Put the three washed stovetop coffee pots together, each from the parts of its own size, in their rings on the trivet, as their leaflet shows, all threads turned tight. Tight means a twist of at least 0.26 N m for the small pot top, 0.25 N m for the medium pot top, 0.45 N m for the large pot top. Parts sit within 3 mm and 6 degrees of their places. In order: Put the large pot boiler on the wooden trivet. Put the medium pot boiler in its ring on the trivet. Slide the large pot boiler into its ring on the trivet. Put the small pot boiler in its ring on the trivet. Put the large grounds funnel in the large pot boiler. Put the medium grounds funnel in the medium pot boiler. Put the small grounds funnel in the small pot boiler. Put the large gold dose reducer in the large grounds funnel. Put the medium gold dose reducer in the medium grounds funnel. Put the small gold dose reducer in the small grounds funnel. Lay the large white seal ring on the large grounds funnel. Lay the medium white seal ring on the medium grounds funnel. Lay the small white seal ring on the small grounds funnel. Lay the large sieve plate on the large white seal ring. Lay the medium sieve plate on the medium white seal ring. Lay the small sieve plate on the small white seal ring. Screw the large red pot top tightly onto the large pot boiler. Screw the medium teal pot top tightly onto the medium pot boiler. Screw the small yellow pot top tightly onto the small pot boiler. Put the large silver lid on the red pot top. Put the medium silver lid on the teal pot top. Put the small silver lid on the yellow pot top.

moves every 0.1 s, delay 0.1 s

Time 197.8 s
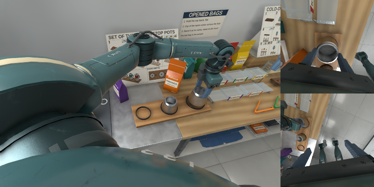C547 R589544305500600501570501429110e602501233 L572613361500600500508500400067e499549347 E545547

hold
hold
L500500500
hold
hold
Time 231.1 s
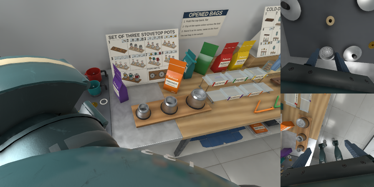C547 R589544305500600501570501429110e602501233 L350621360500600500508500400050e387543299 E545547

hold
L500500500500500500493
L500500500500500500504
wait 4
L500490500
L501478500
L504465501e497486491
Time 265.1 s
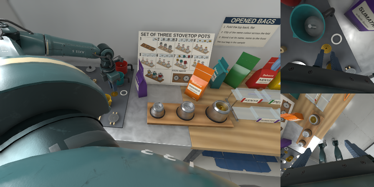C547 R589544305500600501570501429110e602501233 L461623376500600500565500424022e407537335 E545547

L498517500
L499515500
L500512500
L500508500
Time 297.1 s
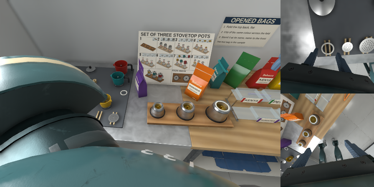C547 R589544305500600501570501429110e602501233 L372623343500600500592500462058e387519287 E545547

L501517500
L501514500
L500510500
hold
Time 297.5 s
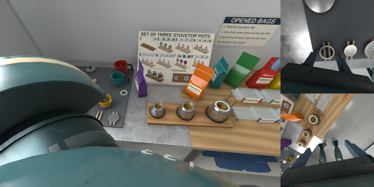C547 R589544305500600501570501429110e602501233 L372631343500600500592500462058e387524291 E545547

L500501500
hold
L500500500500500500495
hold
hold
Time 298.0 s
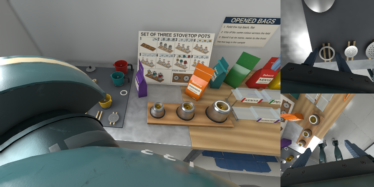C547 R589544305500600501570501429110e602501233 L372631343500600500592500462054e387524291 E545547

L500500500500500500495
hold
L500500500500500500495
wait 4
L506493501
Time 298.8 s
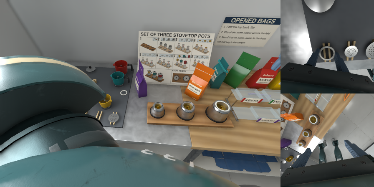C547 R589544305500600501570501429110e602501233 L372631343500600500592500462049e387524291 E545547

L513487503
L527484506e504484502
L540485510e505484506
L548487512e506485510
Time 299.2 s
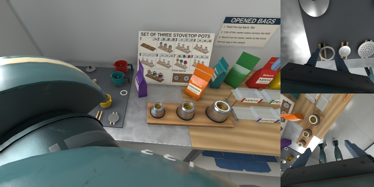C547 R589544305500600501570501429110e602501233 L378626344500600500592500462049e388519291 E545547

L551488512e507487513
L552489511e507489515
L553490509e506492515
L553491508
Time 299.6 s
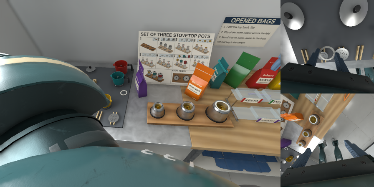C547 R589544305500600501570501429110e602501233 L399621349499600500592501462049e391513297 E545547

L553491508500500499500
L553492507
L553492506
L554493505e504512521
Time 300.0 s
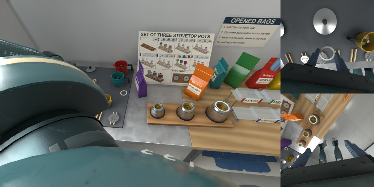C547 R589544305500600501570501429110e602501233 L422618353499600500592501462049e393513304 E545547

L553493505
L553493504
L554494502
L554494501
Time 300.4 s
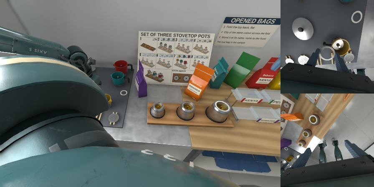C547 R589544305500600501570501429110e602501233 L444614355499600500592501462049e396518315 E545547

L554494501499500499500
L554494500
L553495499
L553495498
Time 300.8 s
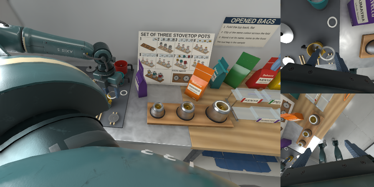C547 R589544305500600501570501429110e602501233 L470612355500600500592500462049e405534332 E545547

L554495497
L554496495
L554496495
L553496494e548527524
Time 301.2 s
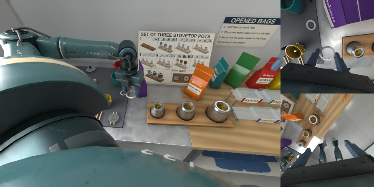C547 R589544305500600501570501429110e602501233 L490610354500600500592500462049e417546342 E545547

L553496493
L553497492
L553498491
L552498491
